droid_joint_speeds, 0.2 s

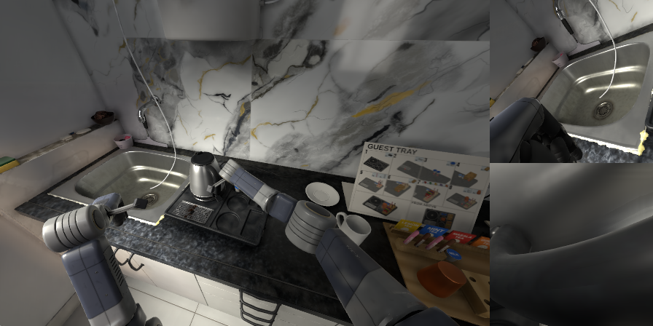R joints -18 71 -64 24 25 -52 18, 713 53 893, 20 -36 -91, 89 46 1, 26, tips 14 18 124, 15 74 125, 7 43 67, -10 42 58, -22 41 54. L joints 17 19 13 124 -4 -92 -2, 443 396 1006, 21 13 -97, -83 -50 -25, 0, tips 21 -44 80, 17 -48 125, 6 -44 74, -10 -40 66, -22 -39 60. Torso joints 597. Base. Camera 121 4 1473, 80 2 -61, 3 -100 0

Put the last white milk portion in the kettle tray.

[0.07, 0.06, 0.03, 0.18, 0.01, -0.17, -0.04, 0.72, 0.000, 0.000, 0.000, 0.000, 0.000, 0.000, 0.000, 0.003, 0.017, 0.000, 0.002, 0.013, 0.000, -0.003, 0.008, 0.00, 0.00, 0.00, 0.00, 0.00, 0.00, 0.00, 1.00, 0.000, 0.000, 0.000, 0.000, 0.000, 0.000, 0.000, 0.000, 0.000, 0.000, 0.000, 0.000, 0.000, 0.000, 0.000, 0.000, 0.000, 0.000, 0.00]
